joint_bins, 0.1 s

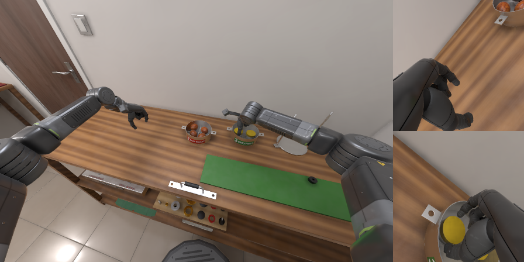R joints 80 45 -83 83 44 -68 66, 627 -304 47, 2 -4 -100, 94 -35 4, 34, tips 15 13 124, 15 80 125, 6 45 65, -10 42 57, -22 41 52. L joints 85 34 -78 55 95 -58 -25, 671 227 98, 0 0 -100, -76 65 0, 35, tips 15 -12 124, 15 -81 125, 6 -43 74, -10 -40 66, -21 -39 60. Torso joints 265. Base. Head -6 39. Camera 111 -9 541, 73 -8 -68, -10 -99 1

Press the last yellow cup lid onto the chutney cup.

129 128 129 129 129 127 127 92 128 128 128 128 128 128 128 128 130 128 128 129 128 128 128 128 128 128 128 128 128 128 94 128 128 128 128 128 128 128 128 128 128 128 128 128 128 128 128 128 128 128 128 128
